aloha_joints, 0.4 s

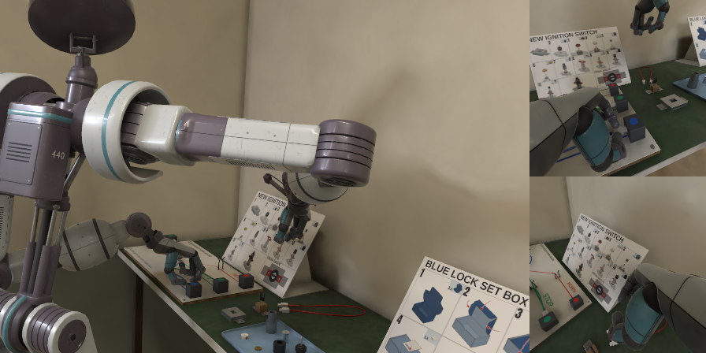R joints 77 95 -83 129 62 -39 59, 497 -394 1008, -5 32 -95, 99 -12 -9, 11, tips 24 36 134, 26 80 135, 9 54 93. L joints 14 19 -37 122 31 -64 16, 423 -106 833, -17 -39 -91, -82 57 -9, 1, tips 26 -42 133, 28 -71 136, 8 -56 79. Torso joints 539. Base. Camera -975 -980 1481, 90 41 -17, 42 -91 6
[0.249, 0.336, -0.639, 2.132, 0.546, -1.120, 0.273, 0.00, 0.026, -0.042, 0.133, 0.028, -0.071, 0.136, 0.008, -0.056, 0.079, 1.335, 1.649, -1.454, 2.246, 1.090, -0.687, 1.033, 0.09, 0.024, 0.036, 0.134, 0.026, 0.080, 0.135, 0.009, 0.054, 0.093, 0.539, 0.000, 0.000, 0.000]

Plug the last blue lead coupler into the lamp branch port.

[0.314, 0.300, -0.658, 2.105, 0.562, -1.292, 0.342, 0.00, 0.029, -0.061, 0.124, 0.031, -0.053, 0.125, 0.008, -0.056, 0.079, 1.335, 1.651, -1.454, 2.246, 1.092, -0.685, 1.031, 0.09, 0.024, 0.036, 0.134, 0.026, 0.081, 0.135, 0.008, 0.054, 0.093, 0.539, 0.000, 0.000, 0.000]
